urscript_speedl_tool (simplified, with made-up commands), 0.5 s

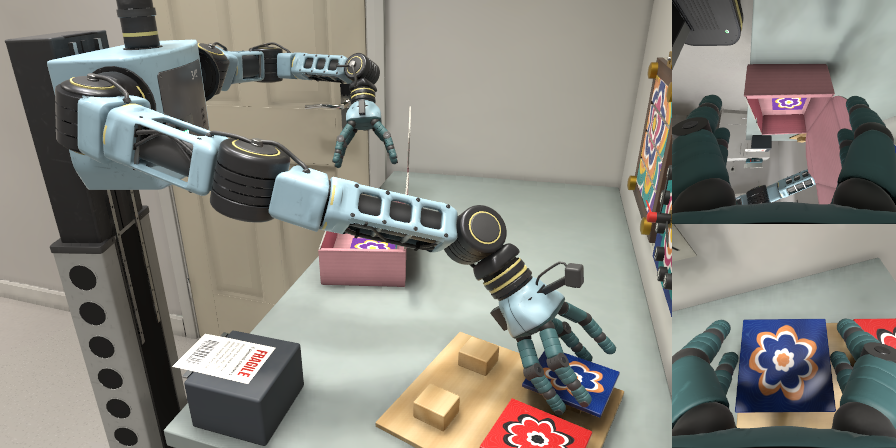R 293 463 545, 56 70 -45, -62 0 -78, 100, tips 19 -58 132, 19 58 132, -19 58 132, -19 -58 132. L 51 362 1194, -2 82 -58, 99 -5 -10, 112, tips 19 66 131, 19 -66 131, -19 -66 131, -19 66 131. Base. Camera 517, -2 40 91, 100 5 0

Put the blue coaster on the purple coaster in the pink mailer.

right: speedl(in_tool([0.000, 0.000, 0.000, 0.00, 0.00, 0.00]), a=5)
right: rq_move(81)
right: set_thumb([0.000, 0.020, 0.002])
right: set_index([0.000, -0.026, 0.004])
right: set_middle([0.000, -0.025, 0.003])
right: set_ring([0.000, 0.026, 0.003])
left: speedl(in_tool([0.000, 0.000, 0.000, 0.00, 0.00, 0.00]), a=5)
left: rq_move(0)
left: set_thumb([0.000, 0.000, 0.000])
left: set_index([0.000, 0.000, 0.000])
left: set_middle([0.000, 0.000, 0.000])
left: set_ring([0.000, 0.000, 0.000])
set_base([0.000, 0.000, 0.000])
